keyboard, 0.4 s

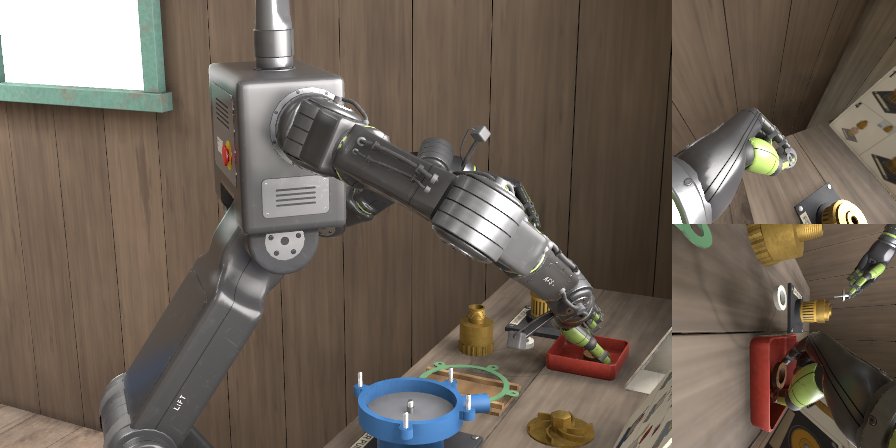R 406 624 1431, 62 77 14, -21 -1 98, 23, tips 13 20 124, 14 73 125, 6 44 68, -10 41 61, -21 40 55. L 361 493 1746, 56 69 -46, -64 0 -77, 1, tips 15 -35 125, 16 -56 126, 6 -45 63, -10 -43 56, -22 -42 51. Base. Camera 641, -1 27 96, 100 2 0

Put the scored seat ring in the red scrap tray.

R> z7 thumb -1 -10 0 index -1 9 1 L> x1
